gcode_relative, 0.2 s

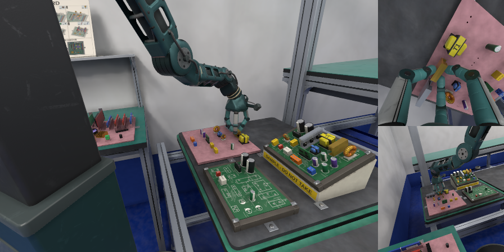R 525 -179 -9, 0 0 -100, -62 78 0, 19, tips 0 -21 153, 16 9 153, -13 8 153. Base. Camera -208 -304 334, 83 40 -40, 41 -91 -6

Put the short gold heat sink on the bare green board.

G91 G1 X0.0 Y0.0 Z0.0 A0.0 B0.0 C0.0 S1.5
M100 (thumb) 0.0 5.4 -2.1
M100 (index) -7.4 -4.2 -3.5
M100 (middle) 2.1 -2.2 -3.9
